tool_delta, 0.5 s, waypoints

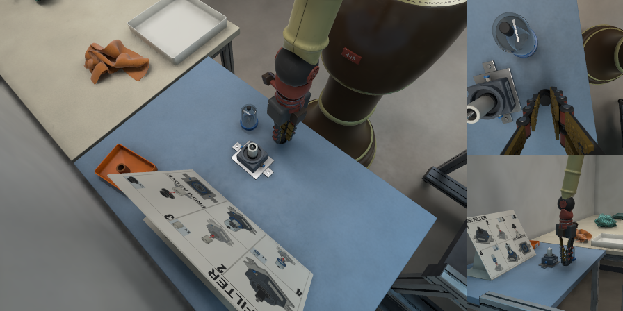R 95 672 375, 0 100 0, 81 0 58, 20. Base. Camera 717, -6 90 42, 100 6 0

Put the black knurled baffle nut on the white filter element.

R500491423499500436481 B500500500
